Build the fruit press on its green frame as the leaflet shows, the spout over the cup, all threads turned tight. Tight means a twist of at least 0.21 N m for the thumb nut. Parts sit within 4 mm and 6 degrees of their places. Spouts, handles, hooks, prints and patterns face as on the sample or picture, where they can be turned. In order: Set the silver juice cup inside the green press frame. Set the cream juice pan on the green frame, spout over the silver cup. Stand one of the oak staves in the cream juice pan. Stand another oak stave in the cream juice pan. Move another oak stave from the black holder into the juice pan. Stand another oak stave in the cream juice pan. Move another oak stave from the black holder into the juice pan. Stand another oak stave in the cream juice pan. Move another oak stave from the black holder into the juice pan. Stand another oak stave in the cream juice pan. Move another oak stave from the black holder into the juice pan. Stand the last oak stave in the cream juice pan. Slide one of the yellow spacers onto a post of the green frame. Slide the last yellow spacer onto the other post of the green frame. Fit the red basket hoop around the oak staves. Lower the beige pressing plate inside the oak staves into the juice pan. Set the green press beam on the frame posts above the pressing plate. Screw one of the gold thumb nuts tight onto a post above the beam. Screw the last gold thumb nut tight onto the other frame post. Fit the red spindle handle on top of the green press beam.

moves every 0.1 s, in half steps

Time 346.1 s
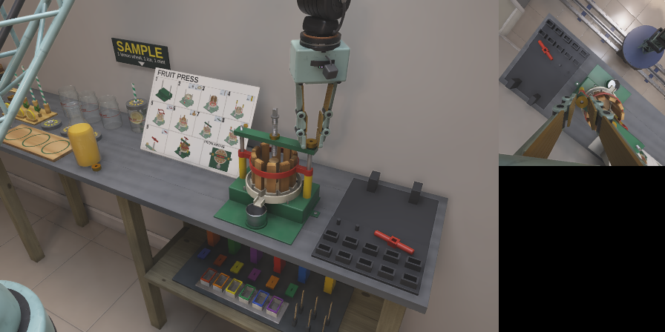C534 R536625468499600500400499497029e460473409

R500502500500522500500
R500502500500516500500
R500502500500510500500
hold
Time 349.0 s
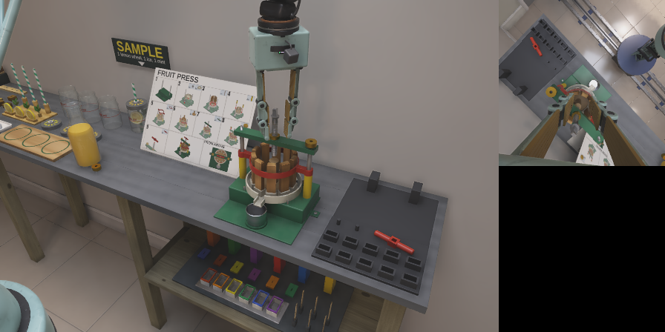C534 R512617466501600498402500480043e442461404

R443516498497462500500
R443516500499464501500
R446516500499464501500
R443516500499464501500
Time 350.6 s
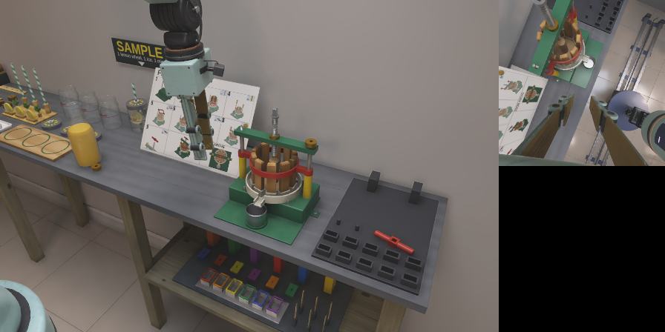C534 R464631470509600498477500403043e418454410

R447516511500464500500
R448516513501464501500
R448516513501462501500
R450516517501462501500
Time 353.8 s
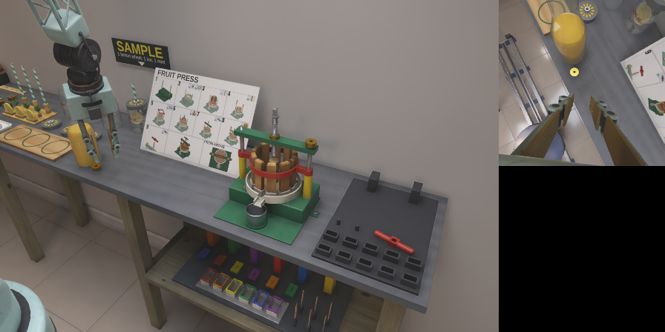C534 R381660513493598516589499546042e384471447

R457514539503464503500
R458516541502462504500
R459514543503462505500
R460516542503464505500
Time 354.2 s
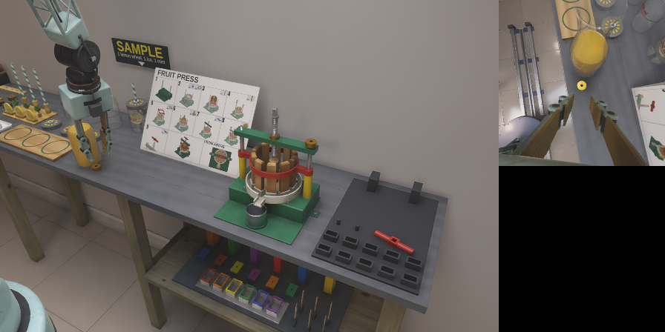C534 R372663522487598513572500569042e381477454

R461514538503466503500
R471510530503474503500
R480506520503484503500
R492502509503492503500
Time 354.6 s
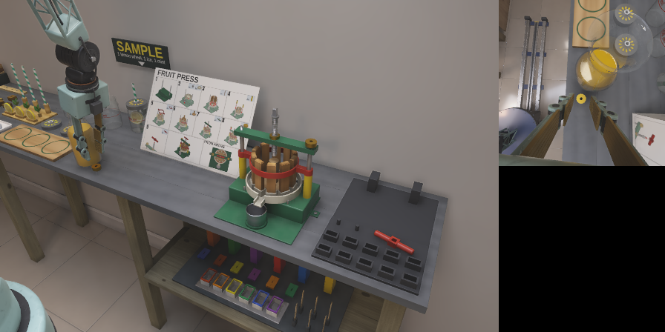C534 R365666529484598511557500582043e379482459

hold
hold
hold
R500516500500494500500
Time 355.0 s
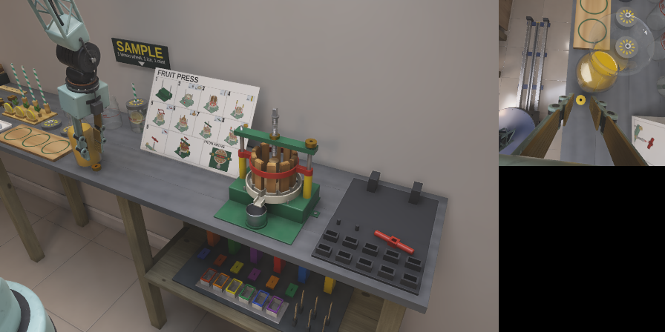C534 R365666529483598512556500583042e379482459

R501534499500488500500
R503552500500488500500
R503552500500490500500
R500544500
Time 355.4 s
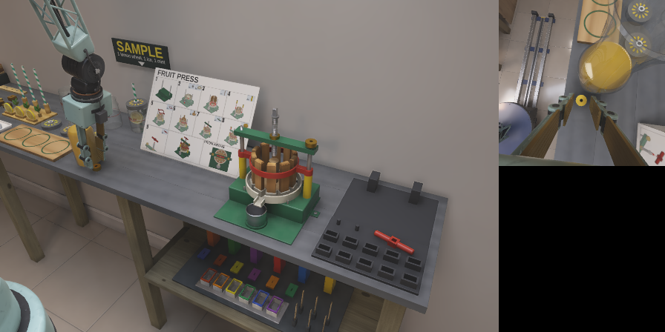C534 R365676529482598510548500587043e380489465

R500528500
R500512497
hold
R500498500
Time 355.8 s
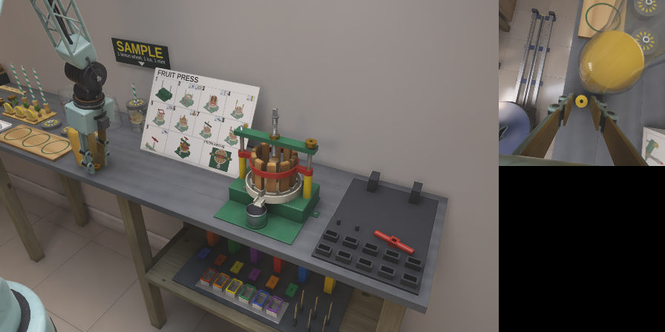C534 R365680529482598510548500588043e380491468

hold
R500500500500500500484
R500500500
hold
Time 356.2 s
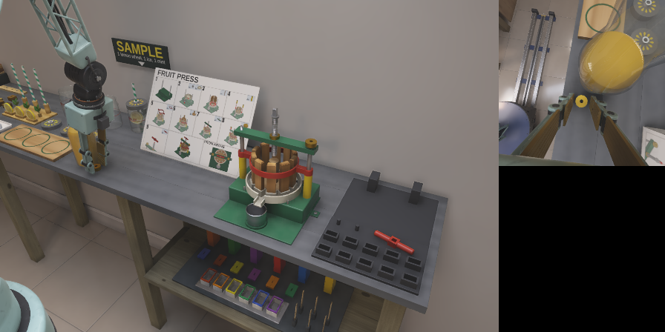C534 R365679529482598510548500588040e380491467

hold
hold
hold
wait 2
R506480500500498500500
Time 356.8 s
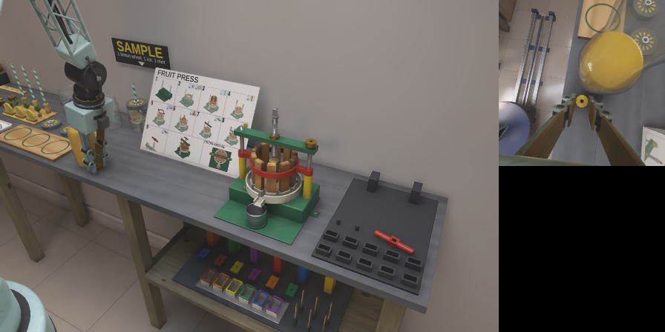C534 R365679529482598510548500588028e380491467

R517460496500496500500
R545448486500488500500
R572450479500482500500
R591452476499480501500
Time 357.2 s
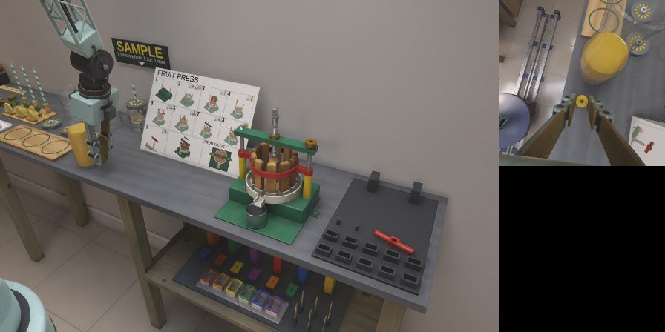C534 R374670526481598509541499591028e386484461

R593454474499478501500
R595456475499476499500
R595456475499478499500
R595456475499478499500
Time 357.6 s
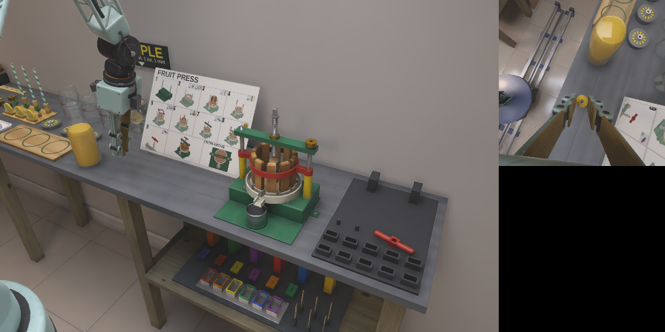C534 R394659521479598506525499597028e400478452

R596458473497476497500
R595456475497476497500
R595454475499478499500
R595456475499478499500
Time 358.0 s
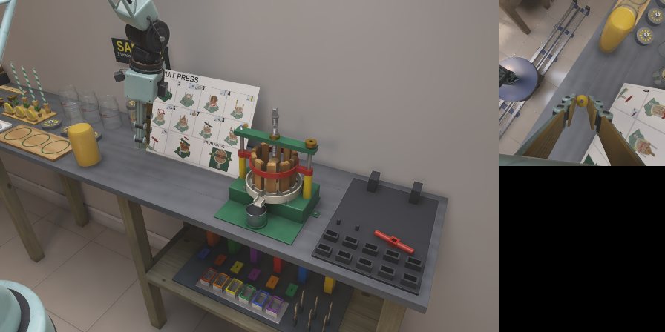C534 R415650515478598503508499600028e411474444

R595456475498478496500
R596456476498478496500
R596456473497476497500
R595458475499476499500
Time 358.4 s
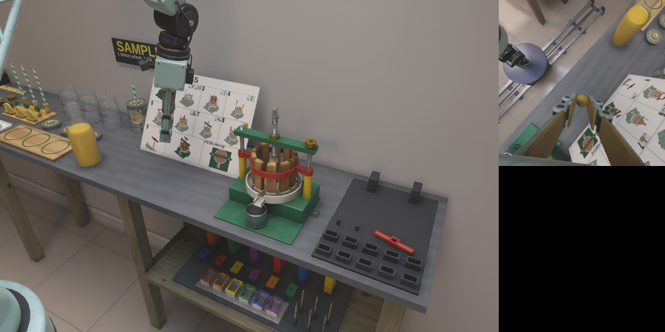C534 R436640509479598499491499600028e420471437

R595456475499478499500
R596454473497478497500
R596456476498478496500
R594458476498476496500
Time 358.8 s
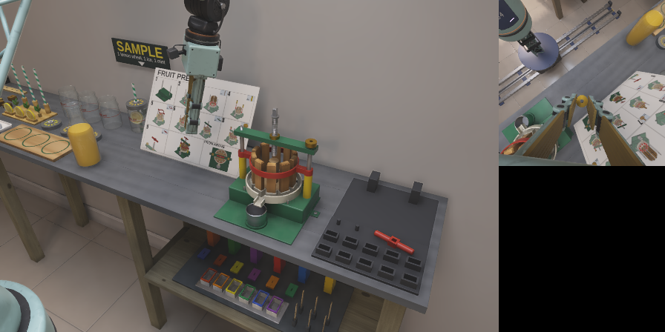C534 R456630504479598496475499597028e429470431

R595456475499476499500
R596456476499478499500
R596456476497478497500
R591456476498478496500
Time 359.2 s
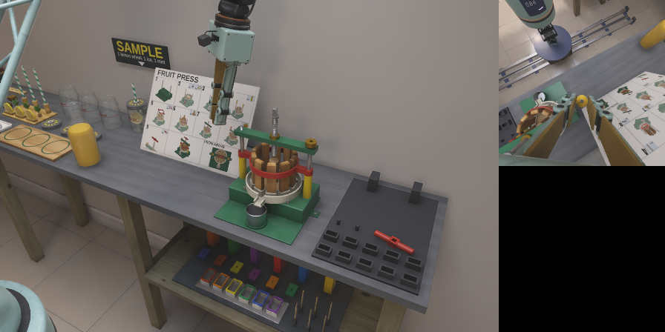C534 R477620498480598492458499591028e437470426

R584464478500480497500
R563484484499484499500
R538506491499490499500
R515514498
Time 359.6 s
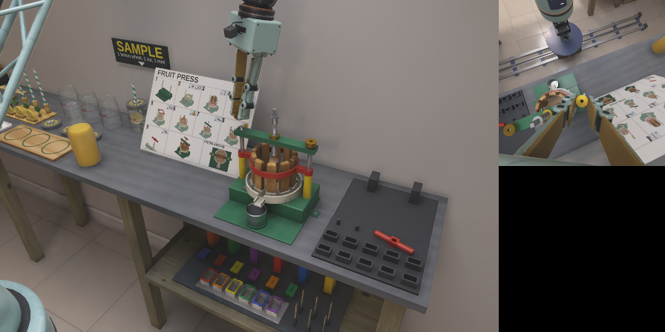C534 R491616494481598490448499585028e443472424

R504510498
R499506501
hold
hold
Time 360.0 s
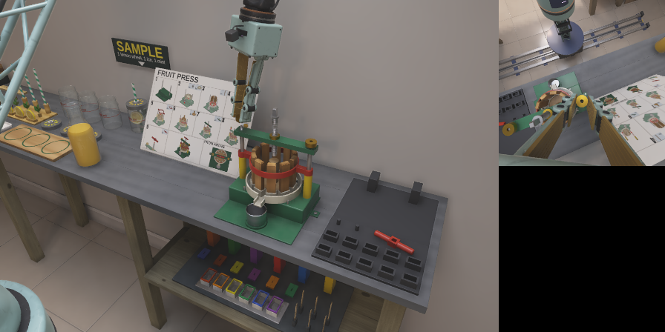C534 R491618494482598490448499585028e443472425

R500500500499500499500
hold
hold
R501508501
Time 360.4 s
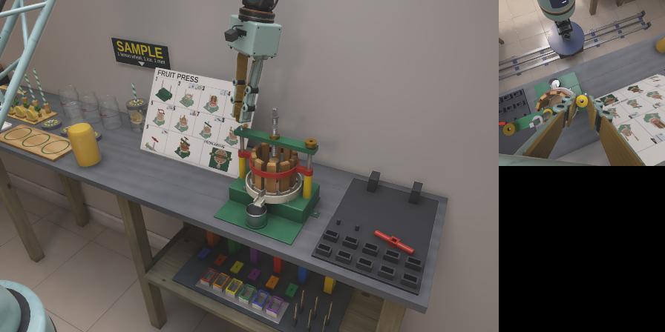C534 R491618494482598489448500585028e443473425

R501514501
R501516501
R501512499
R500510500
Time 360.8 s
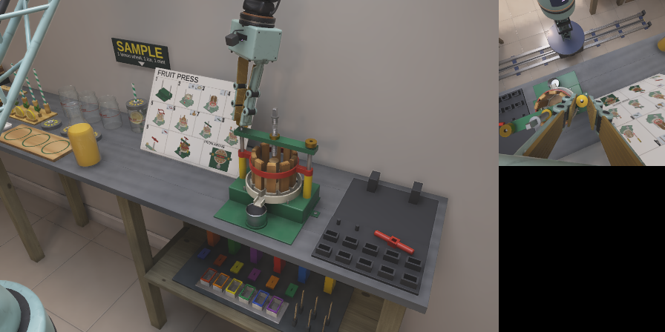C534 R492621494482598489448500585028e444474427

R500510500
R500510500
R500510500
R500506500
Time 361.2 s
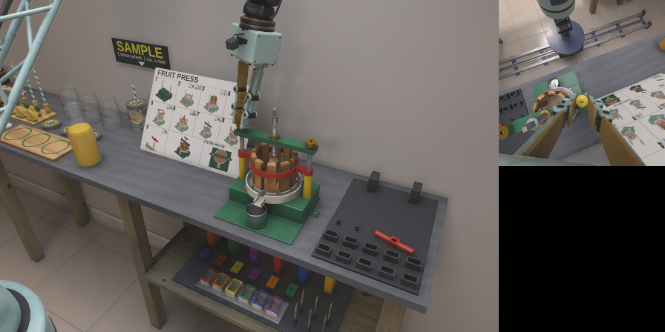C534 R491623494482598489448500585028e445475427

hold
hold
R500504500500500500510
hold
hold
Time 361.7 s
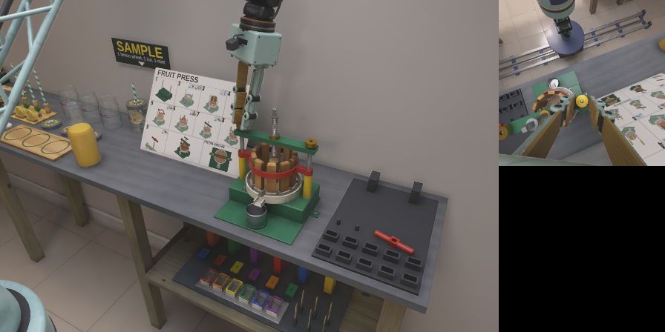C534 R491623494482598489448500585038e445475427

hold
R500500500503500497500
R500500500505500491500
R499500499509500484500
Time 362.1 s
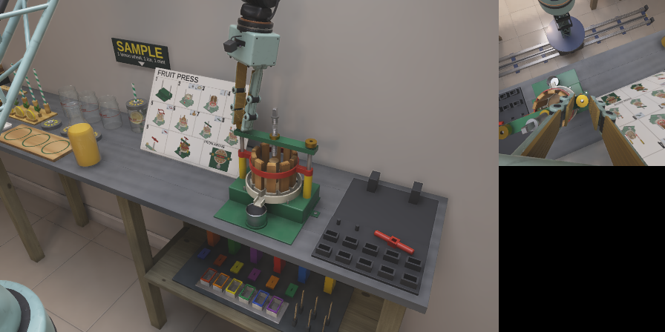C534 R492624494486599491448500585038e444473426

R496500499513500479500
R494500497513500479500
R497500497511500485500
R499500499505500491500
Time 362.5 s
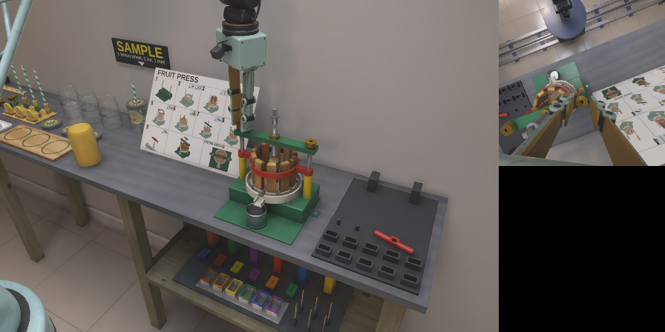C534 R491624494498600500448500585038e436466421

hold
R499498501501500499500
hold
R500500500500500500488
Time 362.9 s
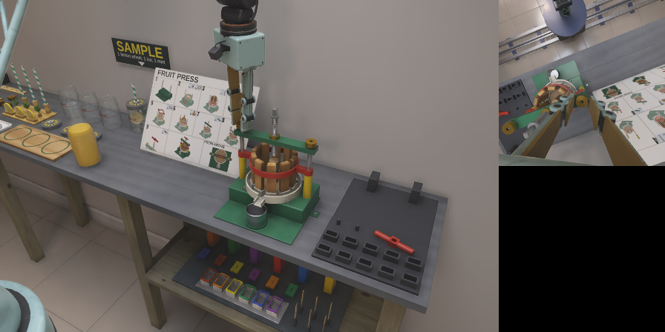C534 R491624494500600501448500585038e435465420

R500502500
hold
hold
hold
hold
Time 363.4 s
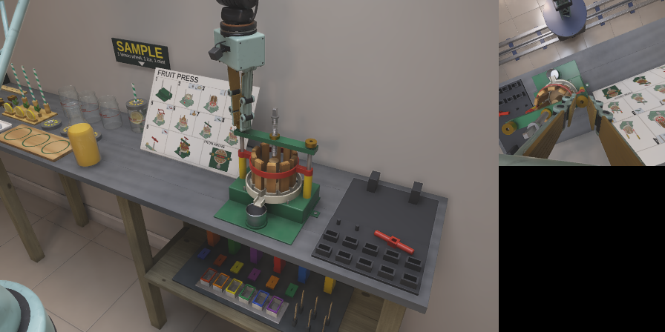C534 R491624494500600500448500585028e435466420

R500500500500516500500
R500500500500548500500
R500500500500572500500
R500500500500578500500
